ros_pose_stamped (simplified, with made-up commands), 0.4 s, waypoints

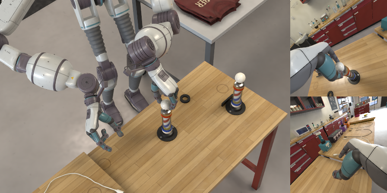R 740 -361 145, 68 36 -64, 47 -88 0, 38, tips 21 18 153, 21 98 155, 9 54 93. L 740 -113 215, 0 1 -100, -92 -39 0, 20, tips 22 -30 153, 22 -87 154, 9 -54 80. Base. Camera 1676 -664 1565, -57 28 -77, 51 86 -6
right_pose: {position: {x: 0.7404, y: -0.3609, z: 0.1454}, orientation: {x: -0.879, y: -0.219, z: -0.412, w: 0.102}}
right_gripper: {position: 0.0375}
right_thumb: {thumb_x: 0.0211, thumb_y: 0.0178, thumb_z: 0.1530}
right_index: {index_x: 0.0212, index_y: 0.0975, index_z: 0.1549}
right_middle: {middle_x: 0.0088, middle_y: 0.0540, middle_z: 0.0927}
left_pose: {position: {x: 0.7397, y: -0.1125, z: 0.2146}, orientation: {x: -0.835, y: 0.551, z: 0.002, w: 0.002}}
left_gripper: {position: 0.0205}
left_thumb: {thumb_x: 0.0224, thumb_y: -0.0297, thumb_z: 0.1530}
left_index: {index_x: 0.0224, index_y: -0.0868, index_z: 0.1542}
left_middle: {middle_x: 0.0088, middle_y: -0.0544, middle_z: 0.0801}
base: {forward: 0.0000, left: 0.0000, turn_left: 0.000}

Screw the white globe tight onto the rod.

right_pose: {position: {x: 0.7404, y: -0.3619, z: 0.1456}, orientation: {x: -0.878, y: -0.219, z: -0.412, w: 0.102}}
right_gripper: {position: 0.0377}
right_thumb: {thumb_x: 0.0211, thumb_y: 0.0174, thumb_z: 0.1531}
right_index: {index_x: 0.0212, index_y: 0.0977, index_z: 0.1549}
right_middle: {middle_x: 0.0088, middle_y: 0.0540, middle_z: 0.0929}
left_pose: {position: {x: 0.7401, y: -0.1128, z: 0.2138}, orientation: {x: -0.721, y: 0.693, z: -0.003, w: 0.003}}
left_gripper: {position: 0.0056}
left_thumb: {thumb_x: 0.0231, thumb_y: -0.0483, thumb_z: 0.1487}
left_index: {index_x: 0.0245, index_y: -0.0719, index_z: 0.1502}
left_middle: {middle_x: 0.0088, middle_y: -0.0554, middle_z: 0.0784}
base: {forward: 0.0002, left: -0.0001, turn_left: 0.000}
